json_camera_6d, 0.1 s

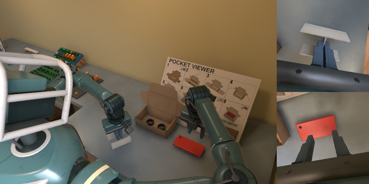R 229 162 820, 15 72 67, 81 30 -50, 40. L -86 193 905, 2 72 69, -90 32 -31, 2. Base. Camera 744, -7 -80 -60
{"right": {"position": [0.229, 0.162, 0.820], "rotation": [0.571, -0.618, 0.540, 0.808, 0.305, -0.505], "gripper": 0.040}, "left": {"position": [-0.086, 0.193, 0.905], "rotation": [0.444, 0.613, -0.653, -0.896, 0.316, -0.311], "gripper": 0.002}, "base": [0.000, 0.000, 0.000]}

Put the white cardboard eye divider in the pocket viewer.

{"right": {"position": [0.229, 0.162, 0.820], "rotation": [0.571, -0.618, 0.540, 0.808, 0.305, -0.505], "gripper": 0.040}, "left": {"position": [-0.073, 0.166, 0.896], "rotation": [0.371, 0.636, -0.676, -0.928, 0.275, -0.251], "gripper": 0.003}, "base": [0.000, 0.000, 0.000]}
